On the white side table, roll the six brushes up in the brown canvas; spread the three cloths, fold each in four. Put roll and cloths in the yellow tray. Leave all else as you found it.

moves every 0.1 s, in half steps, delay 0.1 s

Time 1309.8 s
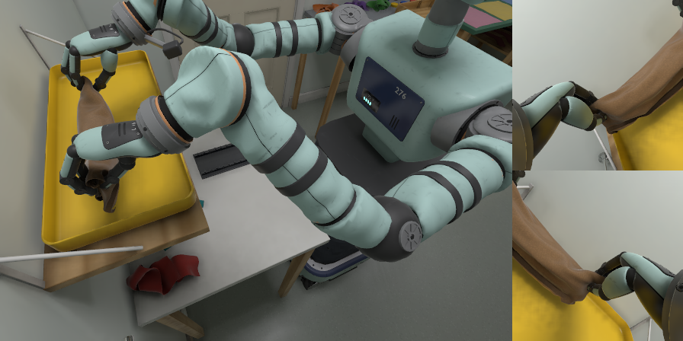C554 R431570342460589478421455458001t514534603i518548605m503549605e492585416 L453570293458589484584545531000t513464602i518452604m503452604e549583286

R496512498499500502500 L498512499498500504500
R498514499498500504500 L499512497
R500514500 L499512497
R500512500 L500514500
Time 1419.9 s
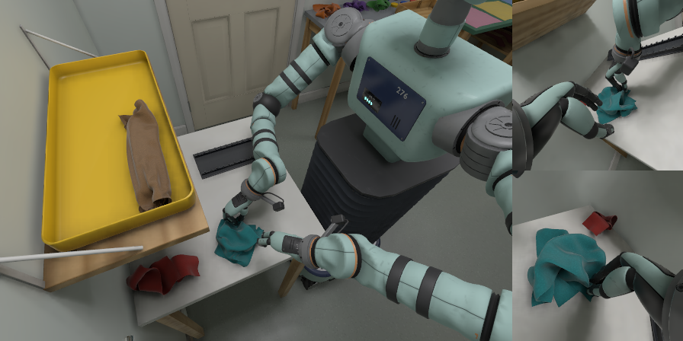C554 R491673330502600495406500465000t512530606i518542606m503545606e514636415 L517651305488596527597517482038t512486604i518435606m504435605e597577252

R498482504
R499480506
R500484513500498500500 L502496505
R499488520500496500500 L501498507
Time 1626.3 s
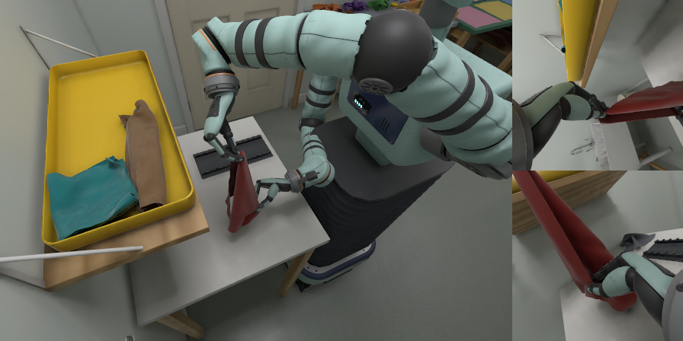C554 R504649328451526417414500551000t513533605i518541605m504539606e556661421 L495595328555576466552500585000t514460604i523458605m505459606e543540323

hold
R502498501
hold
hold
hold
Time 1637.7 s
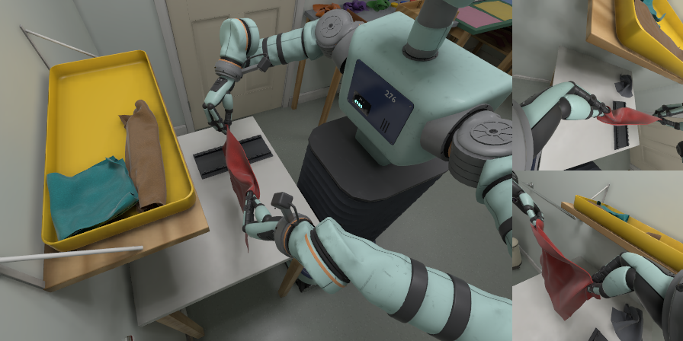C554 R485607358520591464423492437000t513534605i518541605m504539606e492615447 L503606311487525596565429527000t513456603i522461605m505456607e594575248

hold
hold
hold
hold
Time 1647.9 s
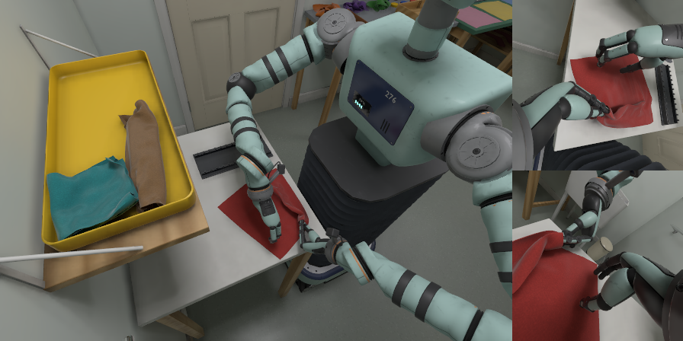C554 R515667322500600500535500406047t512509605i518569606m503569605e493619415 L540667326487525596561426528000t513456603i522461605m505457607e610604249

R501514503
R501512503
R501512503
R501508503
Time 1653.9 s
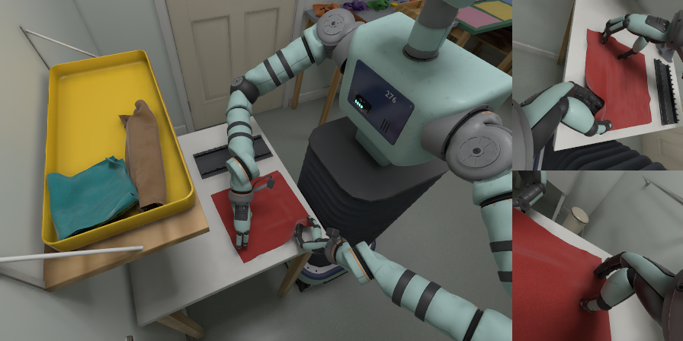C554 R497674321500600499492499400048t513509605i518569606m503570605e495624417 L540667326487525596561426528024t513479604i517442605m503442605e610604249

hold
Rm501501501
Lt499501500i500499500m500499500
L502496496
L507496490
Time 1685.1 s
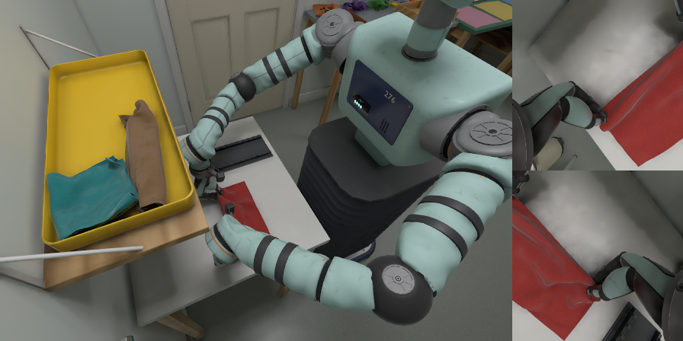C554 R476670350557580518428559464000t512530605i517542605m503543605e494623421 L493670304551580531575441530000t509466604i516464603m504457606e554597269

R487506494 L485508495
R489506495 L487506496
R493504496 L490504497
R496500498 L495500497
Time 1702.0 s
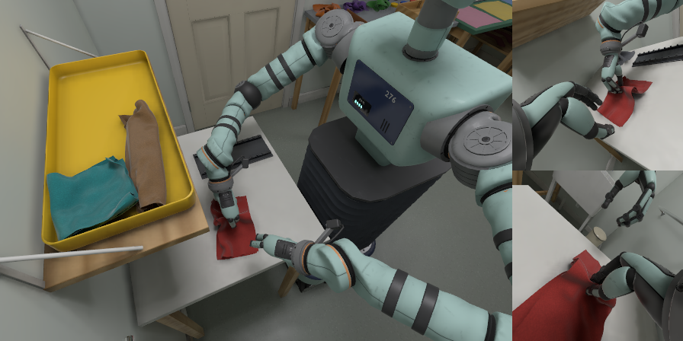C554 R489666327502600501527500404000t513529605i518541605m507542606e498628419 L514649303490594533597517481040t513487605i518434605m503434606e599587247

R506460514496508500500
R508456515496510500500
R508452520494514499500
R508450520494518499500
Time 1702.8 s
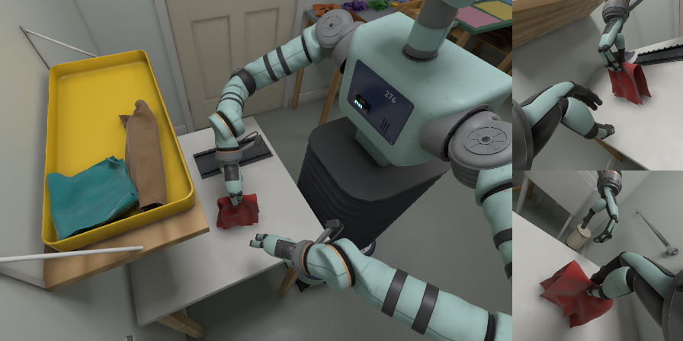C554 R492647334501600492507492401000t512529605i518541605m507542606e494624430 L514649303490594533597517481040t513487605i518434605m503434606e599587247

R508458520494516499500
R507464517494516499500m497491495e499498515
R504470513496512498500e500500509
R505478512496508498500e499496506
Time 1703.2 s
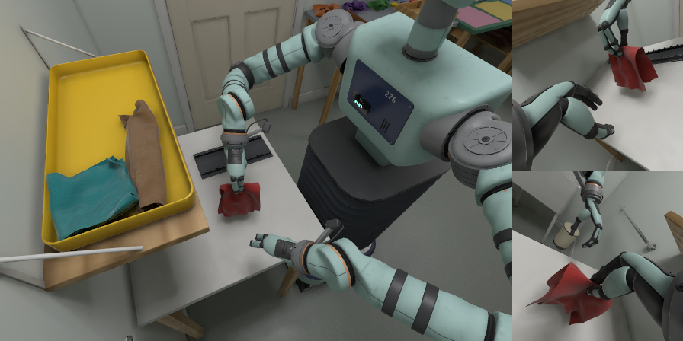C554 R494638338500599487494487401000t512530605i518541605m507543606e493622435 L514649303490594533597517481040t513487605i518434605m503434606e599587247

R503486508
hold
hold
R502498501
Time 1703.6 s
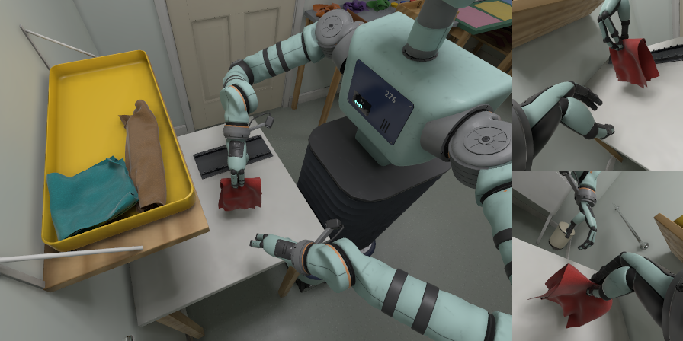C554 R494636339500599486490486402000t511530605i518541605m504543606e493622436 L514649303490594533597517481040t513487605i518434605m503434606e599587247

hold
hold
hold
hold
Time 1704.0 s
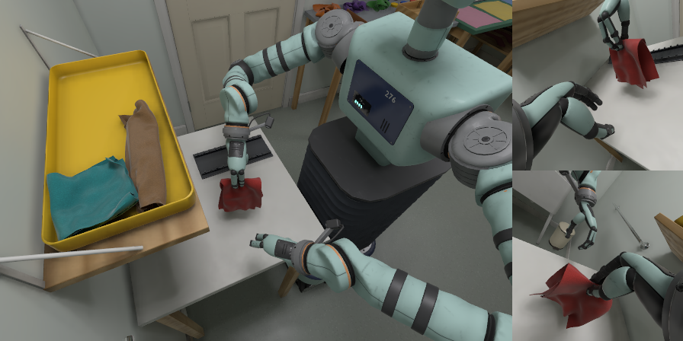C554 R494636339500599486490486401000t511530605i518541605m504543606e493622436 L514649303490594533597517481040t513487605i518434605m503434606e599587247

hold
R501498503500502500500
hold
hold
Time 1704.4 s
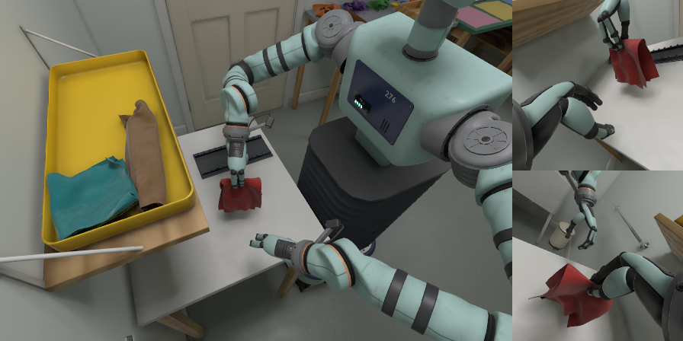C554 R494636339500599486489486402000t511530605i518541605m504543606e493622436 L514649303490594533597517481040t513487605i518434605m503434606e599587247

R502496501
hold
hold
hold
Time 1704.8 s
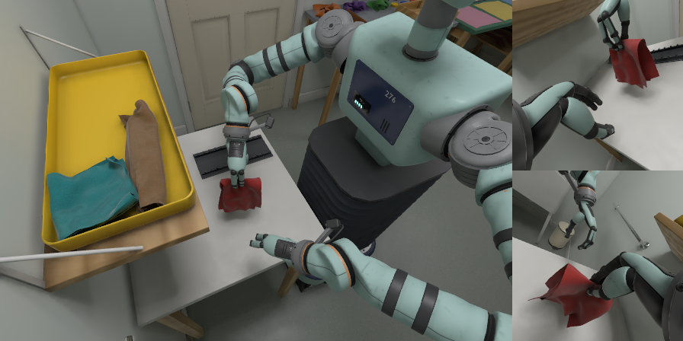C554 R494636339500599486489486402000t511530605i518541605m504543606e493622436 L514649303490594533597517481040t513487605i518434605m503434606e599587247

hold
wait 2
R499482511499504502500
R497466519497510501500
R494454526497514501500
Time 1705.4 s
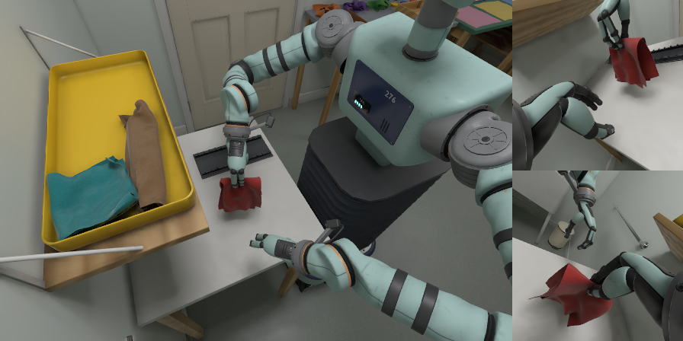C554 R494634339500599486488486402000t511530605i518541605m504543606e493621437 L514649303490594533597517481040t513487605i518434605m503434606e599587247

R491444531497518501500
R489436535496522500500
R490430538496522500500
R488424541495524502500e488452525
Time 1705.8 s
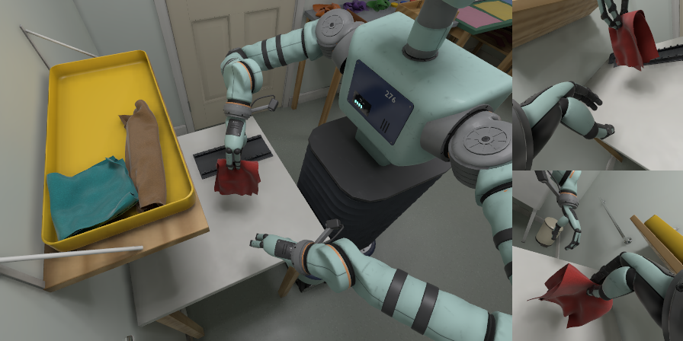C554 R492623346497599483475483405000t511530605i518541605m504543606e490614442 L514649303490594533597517481040t513487605i518434605m503434606e599587247

R488422541495526502500e489448526
R487420540495526502500e489440526
R487420540496524503500e492436525
R487424540496522503500
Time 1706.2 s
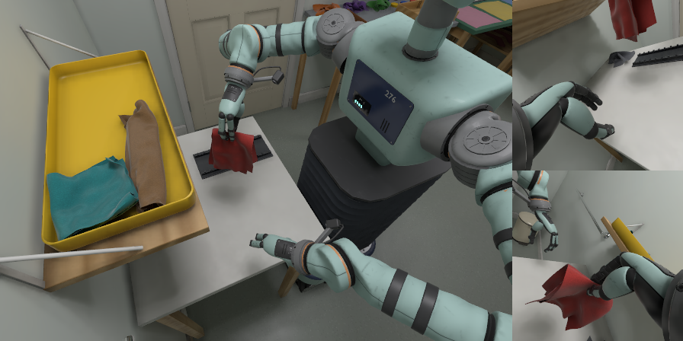C554 R488606354492598480457478412000t511530605i518541605m504543606e487601449 L514649304490594533597517481040t513487605i518434605m503434606e599587247

R488428537496522503500
R488430534496520503500
R484428532496518503500
R480424530496518503500
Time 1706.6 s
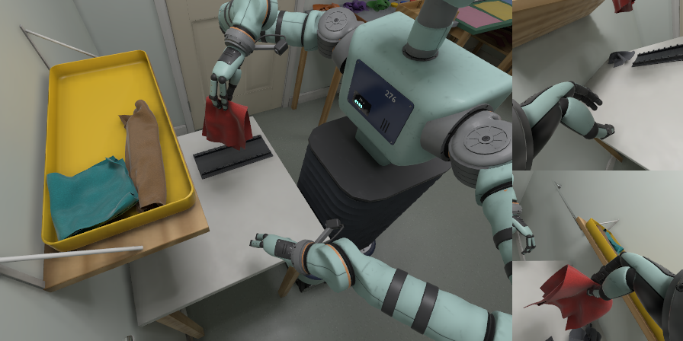C554 R485590362486597479444475421000t510530605i518540605m504543606e487587454 L514649304490594533597517481040t513487605i518434605m503434606e599587247

R479422530496520503500e505448507
R478420527496518504500e505454503
R474420525497518505500e506452501
R471424526497518505500e506458501
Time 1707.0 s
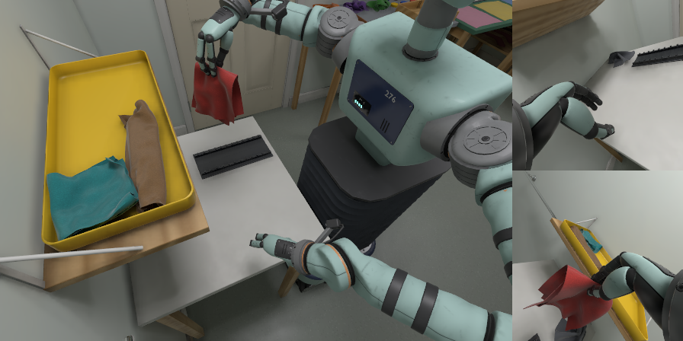C554 R480573368481596478434471431000t510530605i518540605m504543606e489575457 L514649304490594533597517481040t513487605i518434605m503434606e599587247

R471430523496518507500
R468440520496516507500
R467448517496514507500
R468462515496514507500
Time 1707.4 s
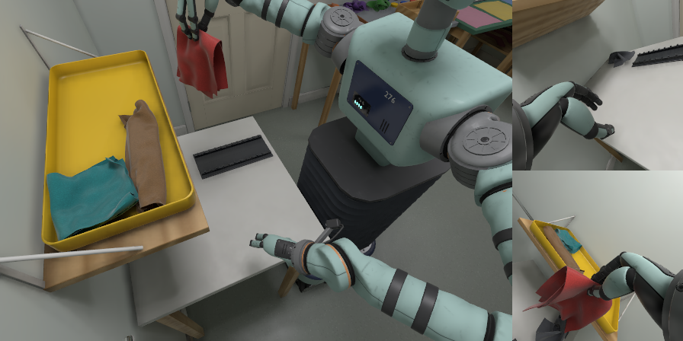C554 R472559373475594479427467441000t510530605i518540605m504543606e490566458 L514649304490594533597517481040t513487605i518434605m503434606e599587247

R468476511496514507500
R462486505496514507500
R454492502494512508500
R444496496494512508500
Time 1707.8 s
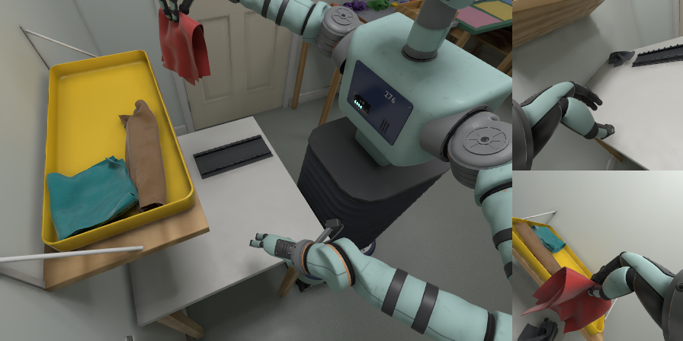C554 R464553375468593480422462450000t510530605i518540605m504543606e490565456 L514649304490594533597517481040t513487605i518434605m503434606e599587247

R435498492496512509500
R429498489495512511500
R427498486495512511500e483530462
R426498483496510512500
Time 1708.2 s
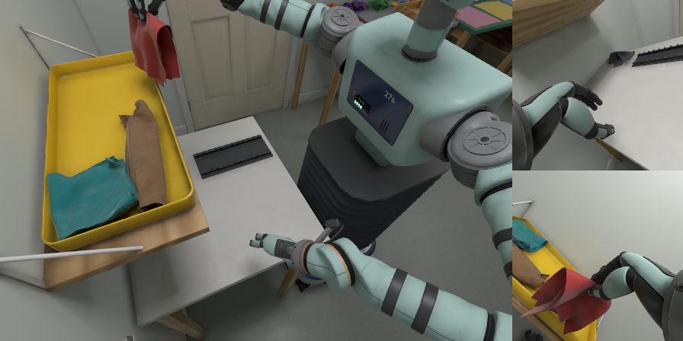C554 R449552374461590479421456458000t510530605i518540605m504543606e488569452 L514649304490594533597517481040t513487605i518434605m503434606e599587247

R427498481496508512500
R436498481495506511500
R445498481496504509500
R452500480496502509500
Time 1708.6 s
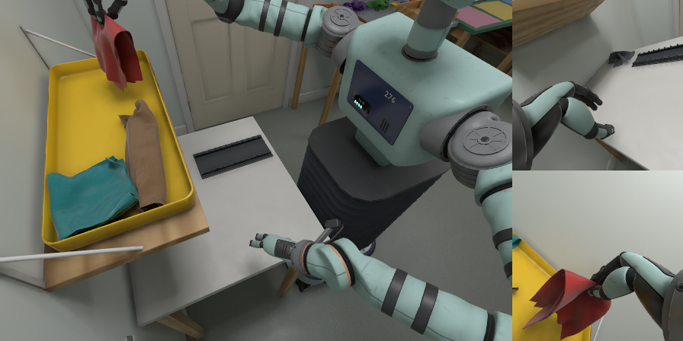C554 R432552369454586479421449464000t509530605i518540605m504543606e485573444 L514649304490594533597517481040t513487605i518434605m503434606e599587247

R454504479496500509500
R456508480497500510500
R458512481497500510500
R460516482496500507500
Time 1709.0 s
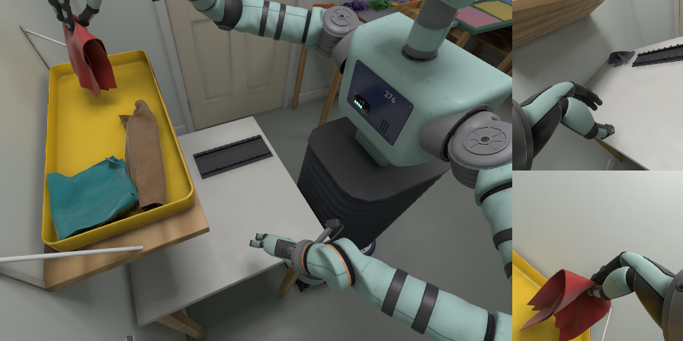C554 R421554365449583478424444466000t509530605i518540605m504543606e484575438 L514649304490594533597517481040t513487605i518434605m503434606e599587247

R463516484496500507500
R467516486496500507500
R472516488497500505500
R481512493498500504500
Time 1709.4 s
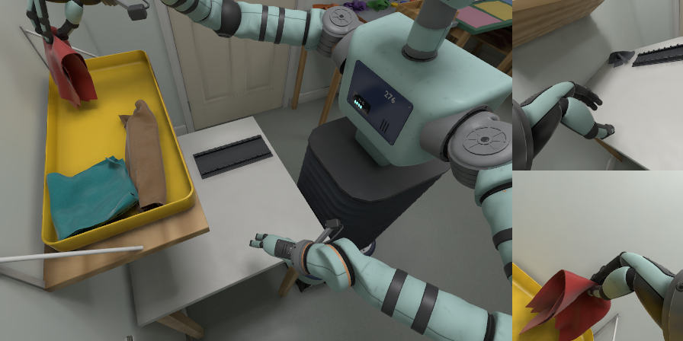C554 R412558361445580476427440467000t509530605i518540605m504544606e483578433 L514649303490594533597517481040t513487605i518434605m503434606e599587247

R488508496498500504500
R495504497
hold
hold
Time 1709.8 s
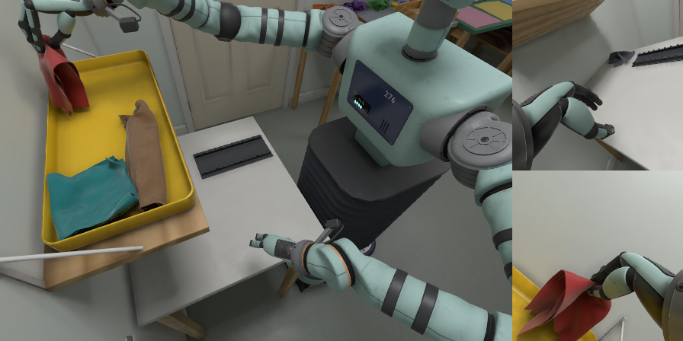C554 R408561359444579475428439468000t509530605i518540605m504544606e483579432 L514649303490594533597517481040t513487605i518434605m503434606e599587247

hold
R503496504
hold
hold
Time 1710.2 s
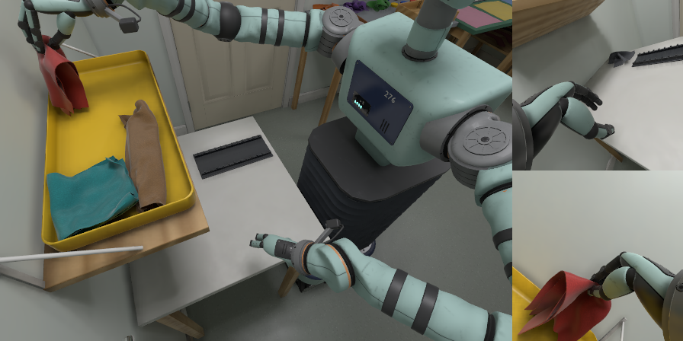C554 R408560359444579475428438468000t509530605i518540605m504544606e483579432 L514649303490594533597517481040t513487605i518434605m503434606e599587247

R504496502
hold
hold
R503496504
R501498503
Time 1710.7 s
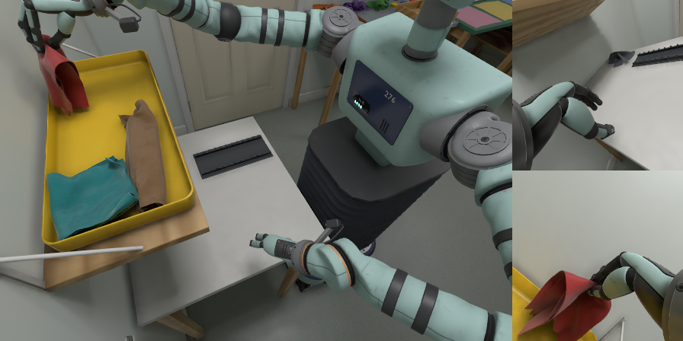C554 R408560359444579475428438468000t509530605i518540605m504544606e483579432 L514649303490594533597517481040t513487605i518434605m503434606e599587247

R496500498
R493502496
R489506495
R488508496
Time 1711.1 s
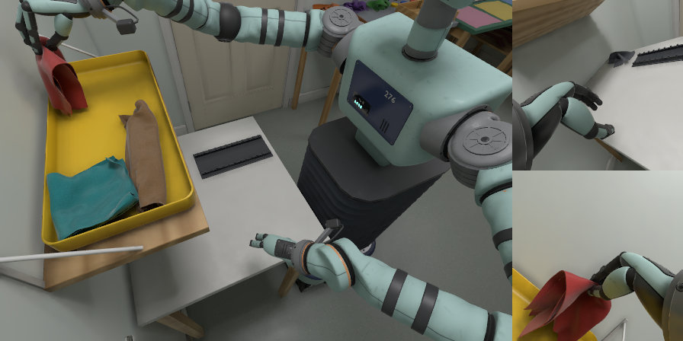C554 R407561358444579475428438468000t509530605i518540605m504544606e483579431 L514649303490594533597517481040t513487605i518434605m503434606e599587247

R492508498
R498508499
R505508503499500502500
R513508506498500504500
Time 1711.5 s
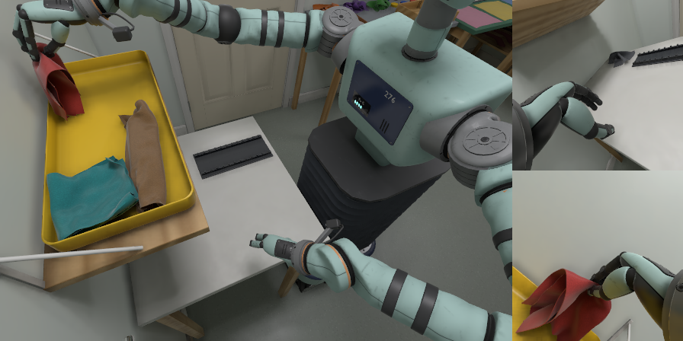C554 R405564357444579475428438468000t509530605i518540605m504544606e483580429 L514649303490594533597517481040t513487605i518434605m503434606e599587247

R518508509498500504500
R521510511498500504500
R523510512
R525510512497500501500
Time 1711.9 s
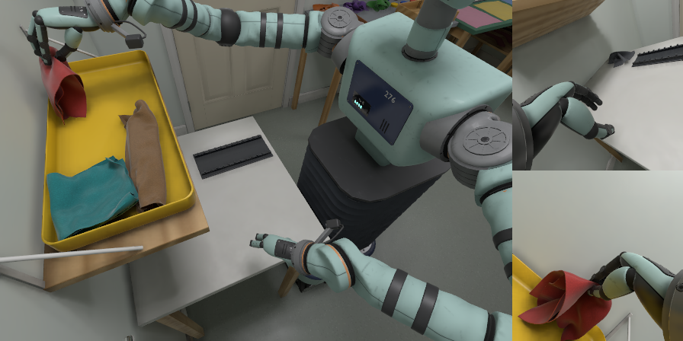C554 R409566359441577474430436469000t509530605i518540605m504544606e483584433 L514649303490594533597517481040t513487605i518434605m503434606e599587247

R525508512
R525506512
R527508513
R527508513e503504521
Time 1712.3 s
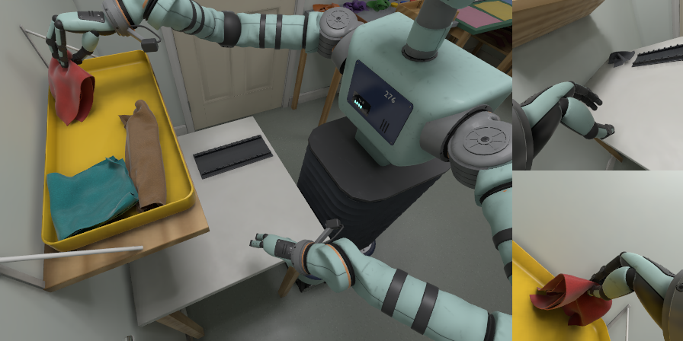C554 R414569361441576473430435469000t509530605i518540605m504544606e484587438 L514649304490594533597517481040t513487605i518434605m503434606e599587247

R527508513
R525508512
R523510512501500498500
R524512510502500496500
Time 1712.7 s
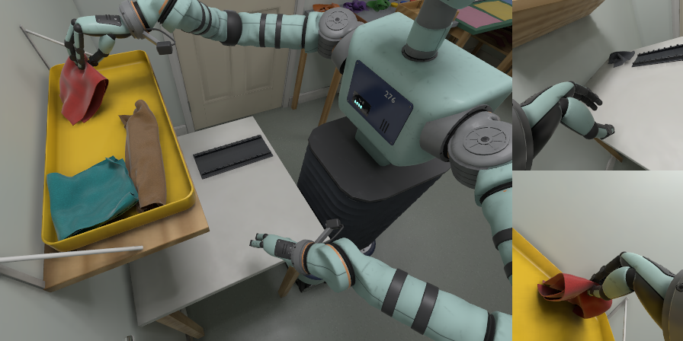C554 R419571364441576474430435469000t509530605i518540605m504544606e484589443 L514649304490594533597517481040t513487605i518434605m503434606e599587247

R524512510504500493500
R521514511504500491500
R521514511504500491500
R521514511505500489500
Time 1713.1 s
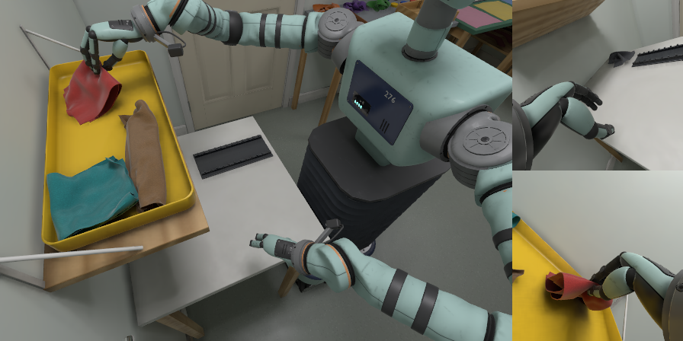C554 R424575366445580476427440468000t509530605i518540605m504544606e485590446 L514649304490594533597517481040t513487605i518434605m503434606e599587247

R520514510505500489500
R520514510504500487500
R520514510506500483500
R521514508509498482500
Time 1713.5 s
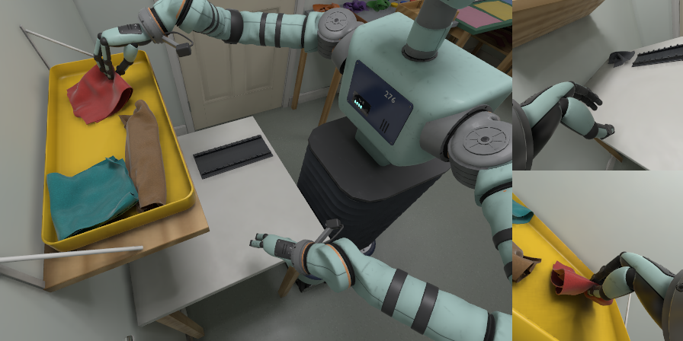C554 R428579368453586479422448466000t509530605i518540605m504544606e486590448 L514649304490594533597517481040t513487605i518434605m503434606e599587247

R521516508510498480500
R518514509509500478500
R516514508509500478500
R514512507511500479500
